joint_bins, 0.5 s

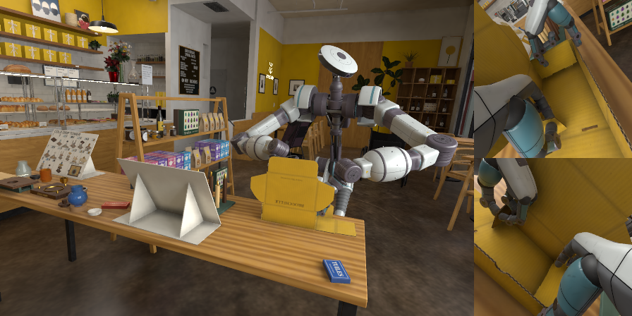R joints 66 41 -59 112 30 -73 38, 693 -109 71, 3 -10 -99, 94 34 -1, 64, tips 21 0 153, 21 115 154, 9 54 93. L joints 85 44 -81 95 80 -45 -19, 712 92 38, 1 1 -100, -42 91 0, 0, tips 25 -47 132, 28 -66 133, 9 -57 75. Torso joints 473. Base. Camera 1881 375 530, -84 -49 -21, -51 86 4

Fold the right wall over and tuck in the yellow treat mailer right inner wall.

127 127 132 126 126 117 151 135 128 128 128 128 128 128 128 128 128 128 128 128 128 128 128 128 0 128 128 128 128 128 128 128 128 128 128 128 128 128
